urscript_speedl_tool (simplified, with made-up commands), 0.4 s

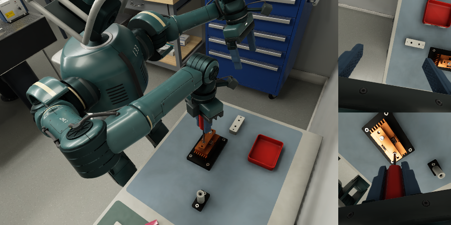R 32 544 439, -1 100 -1, 54 -1 -84, 24. L 191 460 646, 26 95 -19, -58 0 -81, 102. Base. Camera 704, -10 73 68, 99 13 0

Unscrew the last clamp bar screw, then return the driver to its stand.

right: speedl(in_tool([0.000, -0.004, 0.000, -0.01, 0.01, -2.04]), a=5)
right: rq_move(255)
left: speedl(in_tool([0.000, 0.000, 0.000, 0.00, 0.00, 0.00]), a=5)
left: rq_move(19)
set_base([0.000, 0.000, 0.000])
